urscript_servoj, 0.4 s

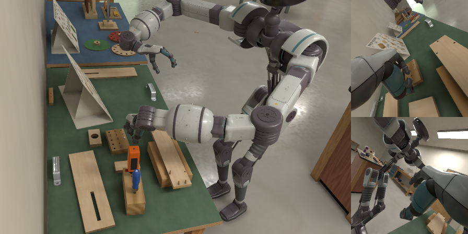R joints 98 74 -93 100 -22 95 74, 454 -329 1035, -39 51 -77, -44 63 64, 96, tips 21 0 153, 29 117 155, 6 117 154. L joints 98 30 -88 73 116 -54 -69, 808 7 912, 12 -11 -99, 11 99 -9, 4, tips 24 -41 133, 27 -76 135, 9 -54 92. Torso joints 488. Base. Camera 1322 1001 1888, -48 -64 -60, -85 51 13
servoj([1.7106, 1.2995, -1.6230, 1.7539, -0.3868, 1.6591, 1.2987]) # right
rq_move(48) # right
set_thumb([0.021, 0.000, 0.153]) # right
set_index([0.029, 0.117, 0.155]) # right
set_middle([0.006, 0.117, 0.154]) # right
servoj([1.7103, 0.5234, -1.5342, 1.2805, 2.0171, -0.9375, -1.2103]) # left
rq_move(246) # left
set_thumb([0.024, -0.041, 0.133]) # left
set_index([0.027, -0.076, 0.135]) # left
set_middle([0.009, -0.054, 0.092]) # left
set_torso([0.488])
set_base([0.000, 0.000, 0.0000])

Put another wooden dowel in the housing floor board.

rq_move(47) # right
set_thumb([0.021, -0.001, 0.153]) # right
servoj([1.7450, 0.3746, -1.6228, 1.2183, 1.8719, -0.7142, -0.8598]) # left
set_index([0.026, -0.076, 0.135]) # left
set_base([0.000, 0.000, -0.0001])
